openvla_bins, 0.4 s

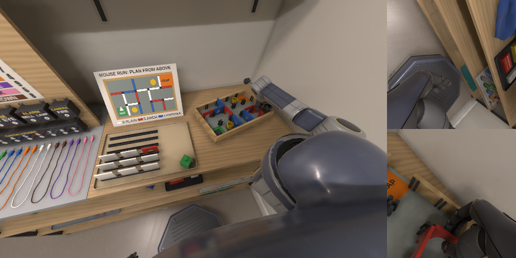R 388 -114 770, 0 61 79, 88 -38 29, 13, tips 15 32 124, 24 60 125, 7 60 125, -10 40 64, -22 39 58. L -256 571 545, 87 -29 40, 31 -31 -90, 96, tips 15 12 123, 21 -106 124, 4 -106 125, -13 -107 122, -28 -104 102. Base. Head -25 52. Camera 1466, 0 -61 -79

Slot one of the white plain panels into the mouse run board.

128 122 120 128 128 128 40 128 128 128 128 128 128 128 128 128 128 128 128 128 128 128 128 128 128 128 128 128 255 128 128 128 128 128 128 128 128 128 128 128 128 128 128 128 128 128 128 128 128
